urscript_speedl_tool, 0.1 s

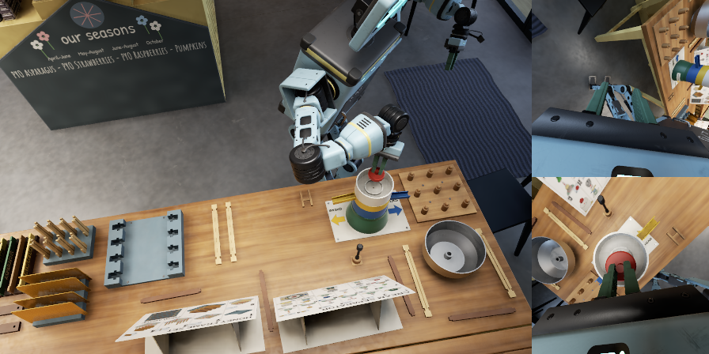R 287 1164 795, -13 96 -26, -89 0 46, 13. L 695 1252 1375, -21 83 -52, -56 -54 -63, 42. Base. Camera 1469, -7 83 56, 100 8 0

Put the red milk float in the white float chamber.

speedl(in_tool([-0.007, -0.008, 0.061, 0.00, 0.00, 0.00]), a=5) # right
rq_move(232) # right
speedl(in_tool([0.000, 0.000, 0.000, 0.00, 0.00, 0.00]), a=5) # left
rq_move(157) # left
set_base([0.000, 0.000, 0.00])
